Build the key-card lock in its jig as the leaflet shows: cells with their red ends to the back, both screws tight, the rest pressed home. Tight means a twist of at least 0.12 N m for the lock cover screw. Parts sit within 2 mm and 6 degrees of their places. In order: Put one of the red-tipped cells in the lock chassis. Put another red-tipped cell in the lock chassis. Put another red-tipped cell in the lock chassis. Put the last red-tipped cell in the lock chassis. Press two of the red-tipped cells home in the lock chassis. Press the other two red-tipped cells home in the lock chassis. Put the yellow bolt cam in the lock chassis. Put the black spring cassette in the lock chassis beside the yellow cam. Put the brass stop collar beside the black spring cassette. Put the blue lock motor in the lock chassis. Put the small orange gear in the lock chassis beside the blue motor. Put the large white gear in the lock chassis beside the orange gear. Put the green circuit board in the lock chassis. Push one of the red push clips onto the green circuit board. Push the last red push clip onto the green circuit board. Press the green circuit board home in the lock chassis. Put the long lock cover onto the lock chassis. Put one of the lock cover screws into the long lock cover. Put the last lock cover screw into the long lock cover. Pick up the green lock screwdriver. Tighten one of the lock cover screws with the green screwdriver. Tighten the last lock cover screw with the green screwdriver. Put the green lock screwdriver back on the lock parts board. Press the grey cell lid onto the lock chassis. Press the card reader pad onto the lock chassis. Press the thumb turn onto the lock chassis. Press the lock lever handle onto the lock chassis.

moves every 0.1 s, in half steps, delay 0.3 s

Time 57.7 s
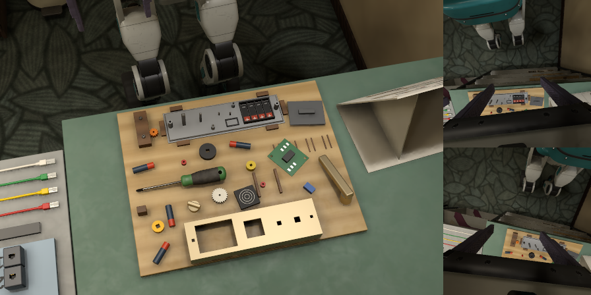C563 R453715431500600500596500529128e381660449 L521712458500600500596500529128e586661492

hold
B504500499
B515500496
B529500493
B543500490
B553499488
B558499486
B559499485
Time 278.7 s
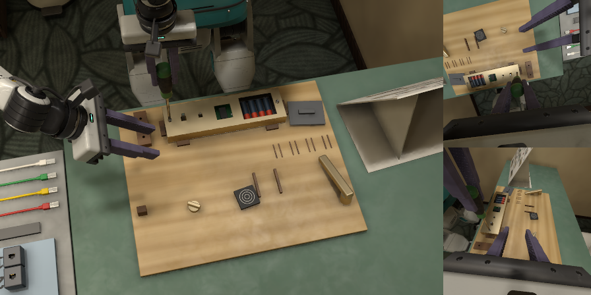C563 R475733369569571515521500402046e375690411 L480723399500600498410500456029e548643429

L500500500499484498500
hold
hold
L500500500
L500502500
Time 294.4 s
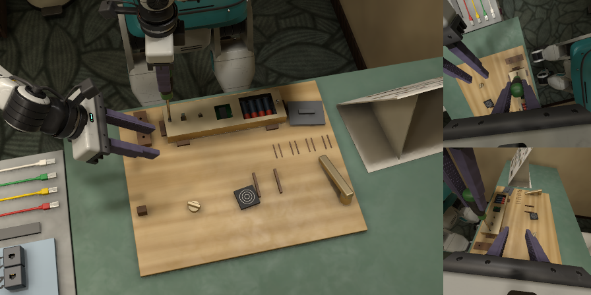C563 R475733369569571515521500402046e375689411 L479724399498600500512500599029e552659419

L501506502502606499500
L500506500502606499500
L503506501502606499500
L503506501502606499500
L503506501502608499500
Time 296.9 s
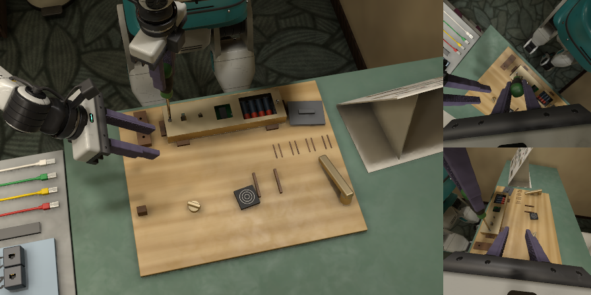C563 R475733369569571515521500402046e375690411 L479723399499600501513499599029e552659419

L500498500501390502500
L499498498500392500500e496466518
L501500497500392500500
L502500499500392500500
L502500499500392500500
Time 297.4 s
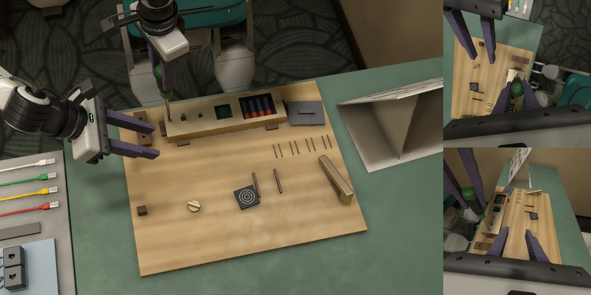C563 R475733369569571515521500402046e375689411 L479723399499600499422500562029e552652423

L500498500500392500500
L500498500499392498500
L500500500499394498500
L500500500500404500500
L503500501500422500500
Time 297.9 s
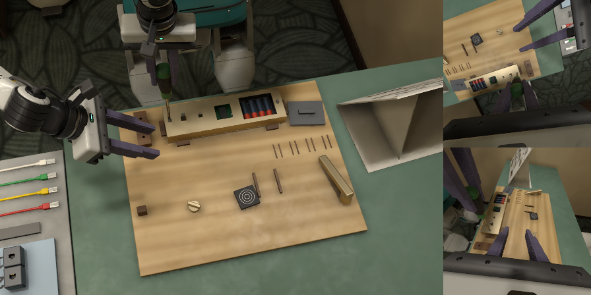C563 R475733369569571515521500402046e375689411 L479723399501600498406500466029e548644428

L503498501500456500500
L500498500500486500500
hold
L500500500500500500500
hold
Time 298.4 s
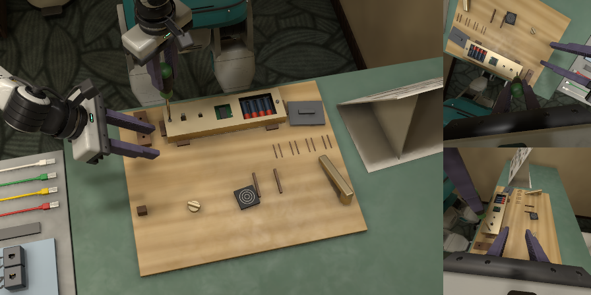C563 R475733369569571515521500402046e375689411 L480723399501600499432500427029e545640431

L500502500
L500504500
L501508502500498500500
L501510502
L500508500e497496503
L500508500
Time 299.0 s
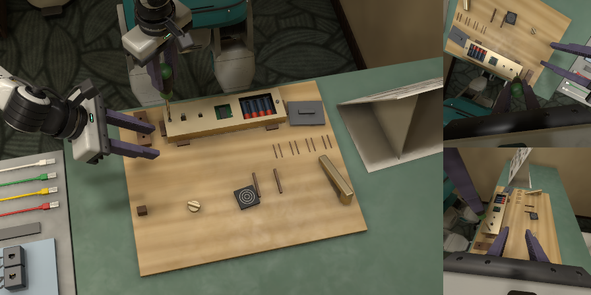C563 R475733369569571515521500402046e375689411 L480724399501600499432500426029e545640431

hold
hold
L500508500500524500500
L500508500500552500500
L500508500500578500500
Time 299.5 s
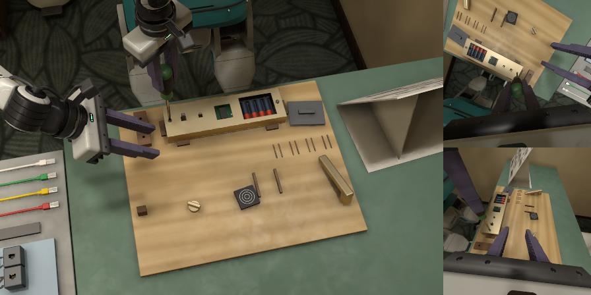C563 R475733369569571515521500402046e375689411 L480725399501600498431500427029e545639432

L500508500500596500500
L500508500500606500500
L500508500502606499500
L500508500502606499500
L500508500502606499500
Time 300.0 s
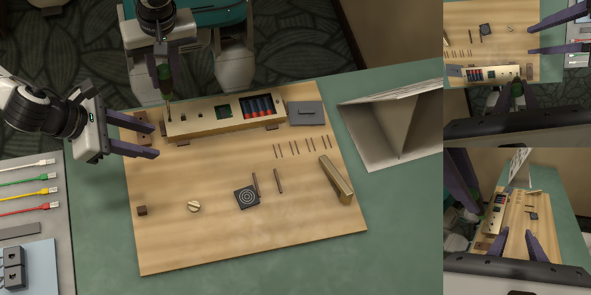C563 R475733369569571515521500402046e375689411 L479725399500600498400500490029e549645427

L500508500502608499500
L500508500502608499500
L501508502502606499500e506526487
L501508502502606499500
L501508502502606499500
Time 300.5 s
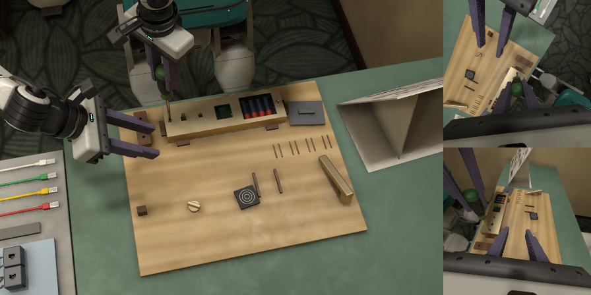C563 R475733369569571515521500402046e375689411 L479725399499600499438500578029e552654422

L501508502502606499500
L501508502502606499500
L501508502502606499500
L500508500502606499500
L500508500502608499500
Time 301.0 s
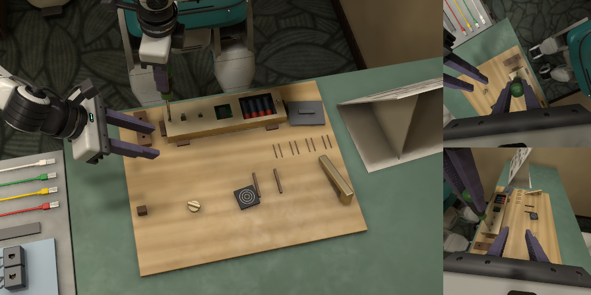C563 R475733369569571515521500402046e375689411 L479725400499600500540500592029e552660419

L503508501502608499500
L503506501502606499500e498516494
L500506500502606499500
L501506502502606499500
L501506502502606499500
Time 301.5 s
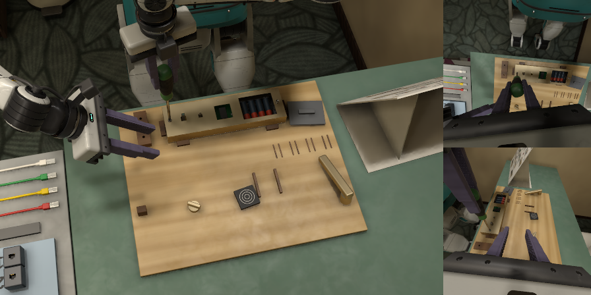C563 R475733369569571515521500402046e375689411 L479725400500600501597500526029e552666417

L502506499502604499500
L500506500502588499500
L500506500500564500500
L501498502500524500500
L500492500500488500500
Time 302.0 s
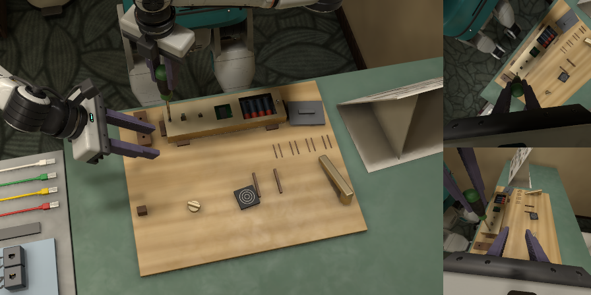C563 R475733369569571515521500402046e375689411 L480725400501600501579499438029e551670416

L500490500500456500500
L500494500500432500500
L500498500500412500500
L498500501501398502500e504482505
L500500500501392502500
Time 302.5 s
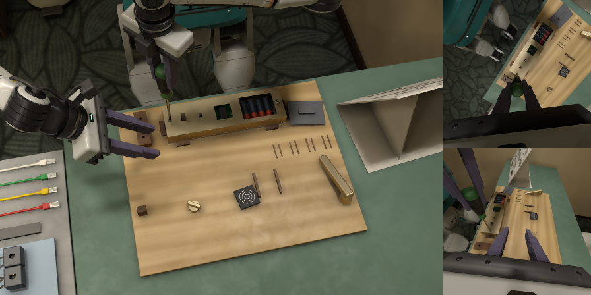C563 R475733369569571515521500402046e375689411 L480723400501600501589499454029e551669416

L500500500501392502500
L500500500500392500500
L498498501500392500500
L498500501500392500500e501474510
L498500501500392500500
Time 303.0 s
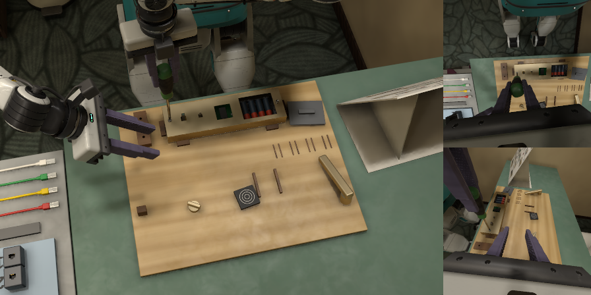C563 R475733369569571515521500402046e375689411 L479724400499600501587500550029e552664417

L500500500500392500500
L499498498501392502500
L499498498499392503500
L502500499500390500500
L500500500500390500500
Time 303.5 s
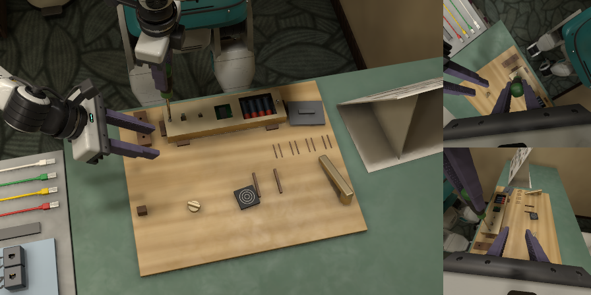C563 R475733369569571515521500402046e375689411 L479723400498600501503499600029e552658420

L499500498500392500500e491466518
L501500497500392500500
L502498499500392500500
L500498500500392500500
L500500500499392498500
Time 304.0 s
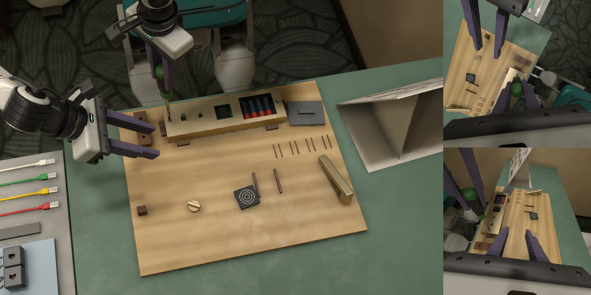C563 R475733369569571515521500402046e375689411 L479724399499600499411499545029e551650424

L500500500499392498500
L502498499498394501500
L502498499498404501500
L501500502500422500500e482476521
L500500500500456500500
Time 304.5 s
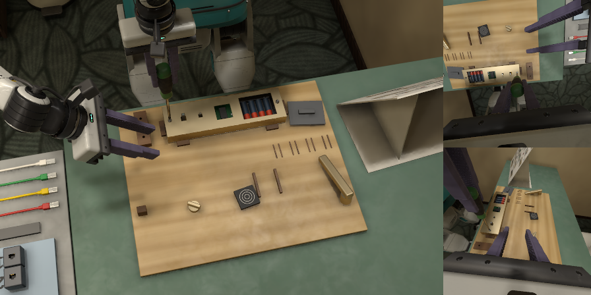C563 R475733369569571515521500402046e375689411 L479723399500600498410499456029e547642429

L500500500500486500500
L500500500500498500500
hold
L500500500500500500500
L500502500
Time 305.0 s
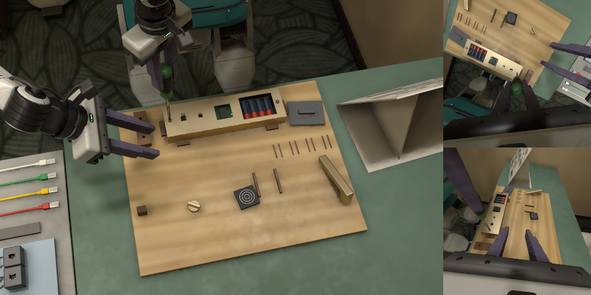C563 R475733369569571515521500402046e375689411 L480724399501600498432499426029e545639432

L500506500
L500510500
L500510500
hold
hold
L500506500501530502500
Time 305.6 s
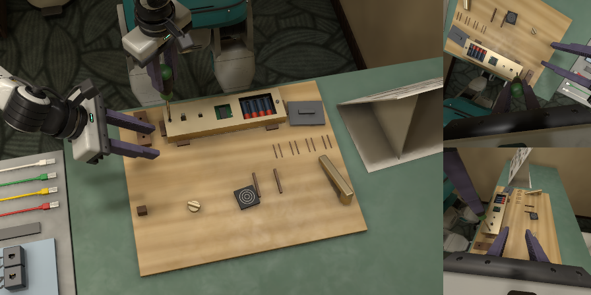C563 R475733369569571515521500402046e375689411 L479725399501600498432500426029e544639432

L500506500501564502500
L500506500500590500500
L499506498500604500500
L499506498502608499500
L500506500503610501500
L500506500501610502500
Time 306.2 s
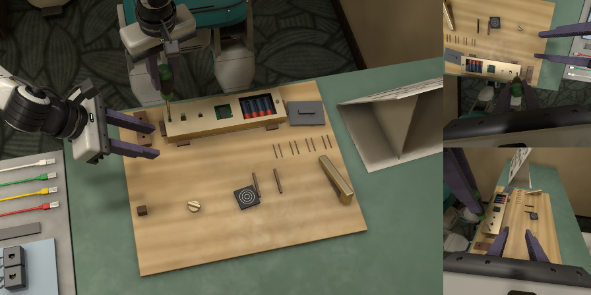C563 R475733369569571515521500402046e375690411 L479725399500600498405500469029e548644428

L498506501501610502500
L498506501500612500500e509530482
L498506501502612499500
L500506500503610501500
L501506502503608501500
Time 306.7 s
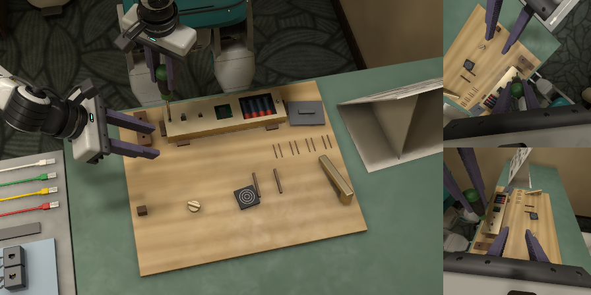C563 R475733369569571515521500402046e375689411 L479725399499600499431500572029e551653423

L501506502501596502500
L501506502501578502500
L500506500503546501500
hold
hold
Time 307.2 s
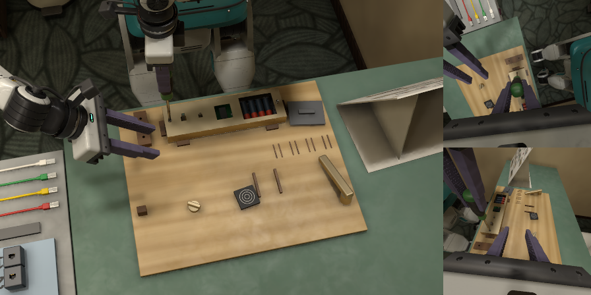C563 R475733369569571515521500402046e375689411 L479725400499600500509500600029e553660419

L499506503500502500500
L499506503500510500500
L500506500502546499500
L500506500503580501500e500516494
L501506502501562502500
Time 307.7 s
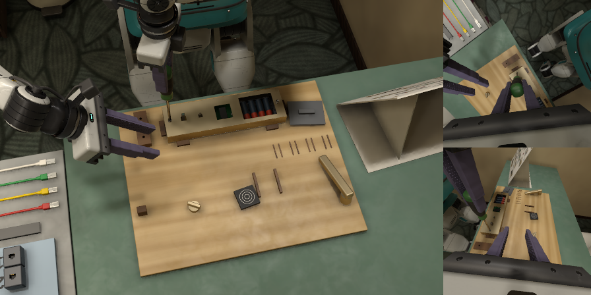C563 R475733369569571515521500402046e375689411 L479725400499600500522500598029e552660419

hold
hold
hold
L498504501502496499500
L498504501502490499500
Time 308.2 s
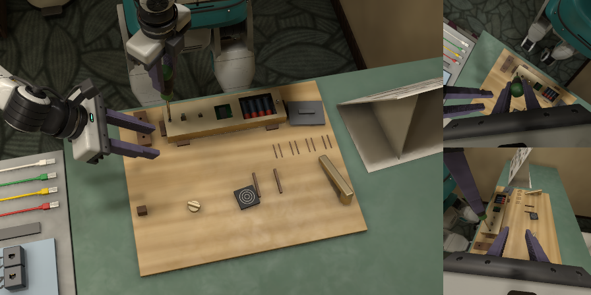C563 R475733369569571515521500402046e375689411 L479725400499600501558500582029e553662418

L501502502501484502500
L501500502501482502500
L500498500500488500500
L498494501502496499500
L500486500
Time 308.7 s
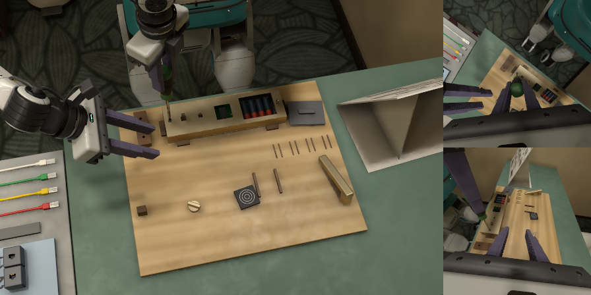C563 R475733369569571515521500402046e375689411 L479725400499600501550500586029e553661419

L500482500
L500484500
L500490500
L500494500
hold
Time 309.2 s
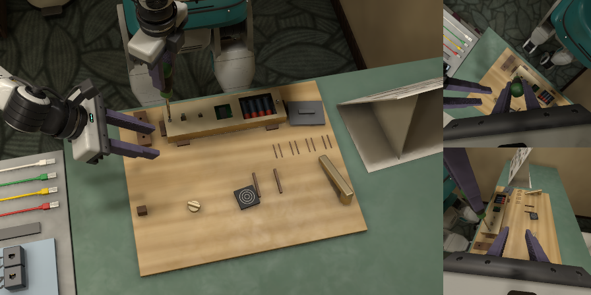C563 R475733369569571515521500402046e375689411 L479722400499600502547499588029e552660419

hold
hold
L500496500
L500492500500498500500
L503486501500494500500
L509484501500488500500
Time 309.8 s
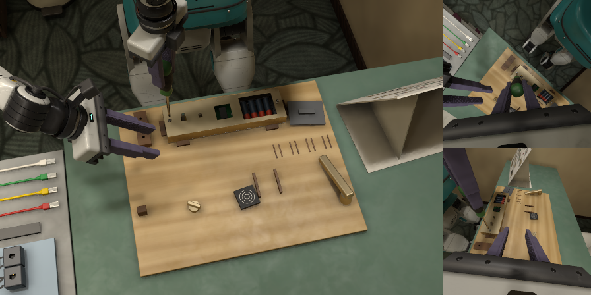C563 R475733369569571515521500402046e375689411 L479721400499600502547499588029e552659419

L522486503500474500500
L533488506500460500500
L545490508500444500500
L552494510500432500500
L554496510500428500500
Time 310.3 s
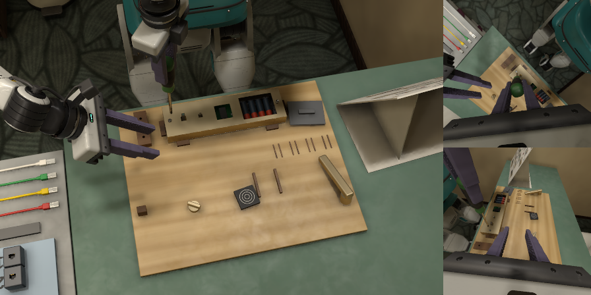C563 R475733369569571515521500402046e375689411 L483717400498600501529500596029e556657421

L554494512502428499500
L554494512502428499500e550474530
L556494511500428500500
L556496511500428500500
L556496511502428499500
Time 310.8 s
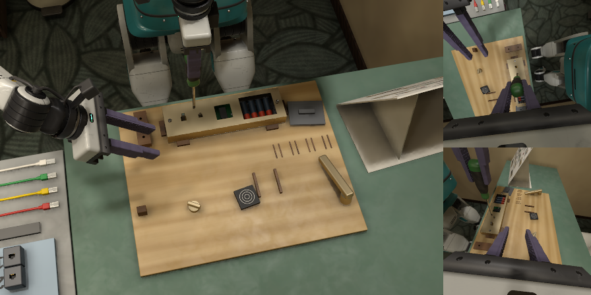C563 R475733369569571515521500402046e375689411 L498716403498600500463499593029e571651427

L556494509502428499500
L554494510499428498500
L554494512499428498500
L556494511502428499500e537480543
L556496511502428499500
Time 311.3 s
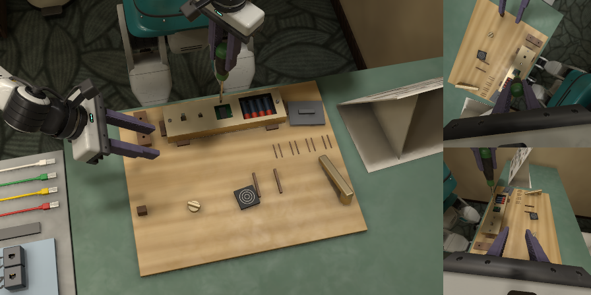C563 R475733369569571515521500402046e375689411 L512714406498600499416499555029e584646437

L556496511499428498500
L556494511499428498500
L556494509500428500500
L554496510502430499500
L550496511502434499500e522492541
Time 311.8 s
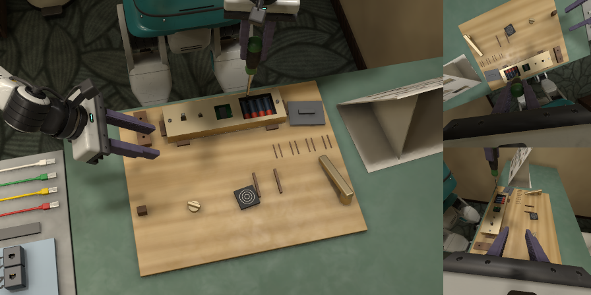C563 R475733369569571515521500402046e375689411 L527713409499600498401499489029e594643449

L541496510499446498500
L532496506499458498500
L522496503502470499500
L513498502502482499500
L507500502
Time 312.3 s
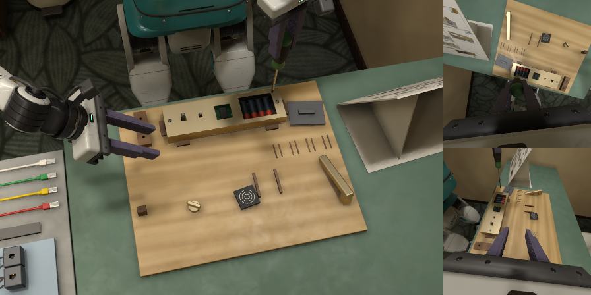C563 R475733369569571515521500402046e375689411 L540712412500600498424499435029e600641459

L503500501
hold
hold
hold
L500510500
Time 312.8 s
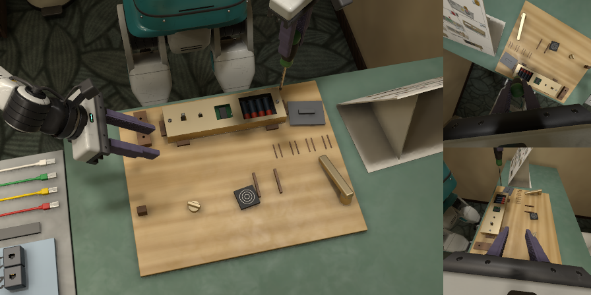C563 R475733369569571515521500402046e375689411 L543712413501600499432500427029e601641460

L500522500
L500538500
L500546500
L502542499
L502532499
L501520502
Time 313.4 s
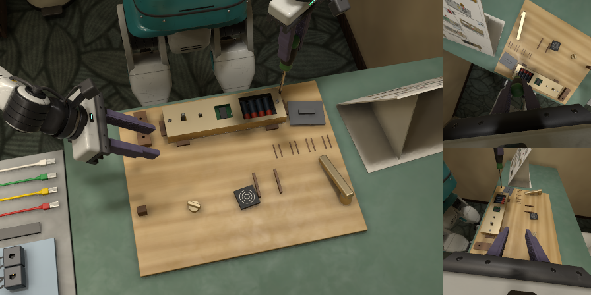C563 R475733369569571515521500402046e375689411 L543718413501600499432500427029e602644458

L500512500498500501500
hold
hold
hold
L500508500500524500500e499502498
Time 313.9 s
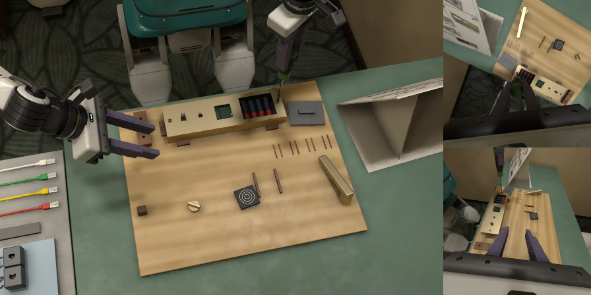C563 R475733369569571515521500402046e375689411 L543724413501600498432499427029e603645457

L500508500500552500500
L500508500500578500500
L500508500500596500500
L500508500500604500500e514526491
L500508500500606500500e512524492
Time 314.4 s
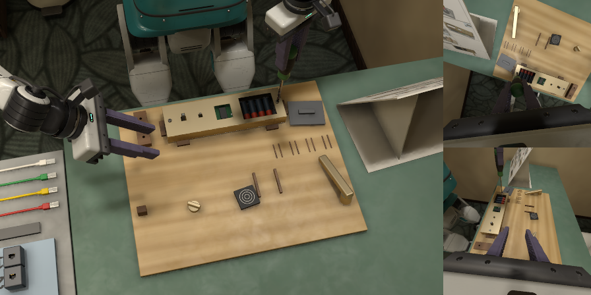C563 R475733369569571515521500402046e375689411 L543724413500600498415499447029e604647457

L500506500500606500500e511526490
L500506500500606500500
L500506500500606500500
L501506502500606500500e508522491
L501506502500606500500
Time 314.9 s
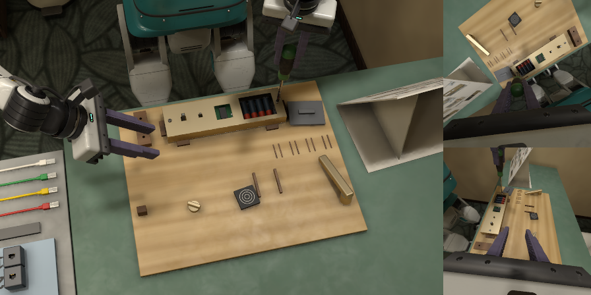C563 R475733369569571515521500402046e375689411 L543724413499600498408499540029e607654454

L501506502500606500500
L502506499500606500500e503520491
L502506499500606500500
L500506500499606498500
L500506500499606498500e500518487
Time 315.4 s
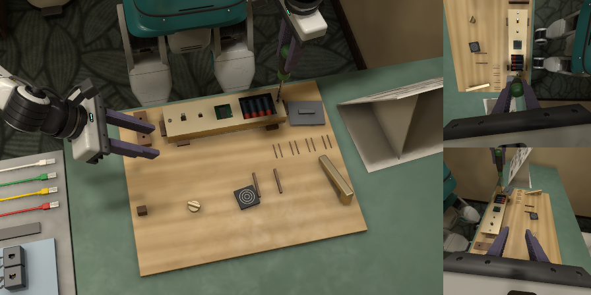C563 R475733369569571515521500402046e375689411 L542724413498600500483500599029e608660451

L502506499500606500500
L503506501500606500500
L503506501500606500500e501518491
L502506499500606500500
L502506499499606498500
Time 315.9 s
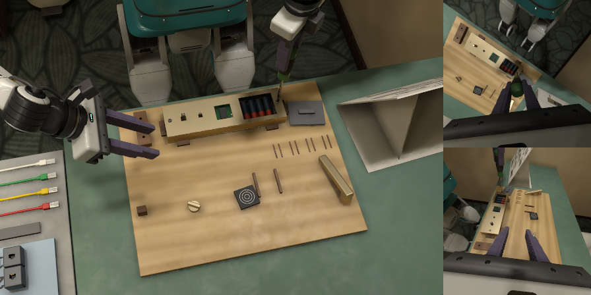C563 R475733369569571515521500402046e375689411 L542724413499600501573500568029e609665448

L502506499497606499500e500514494
L502506499498606501500
L501506497500604500500
L501506497499586498500
L500504500499562498500e499504496
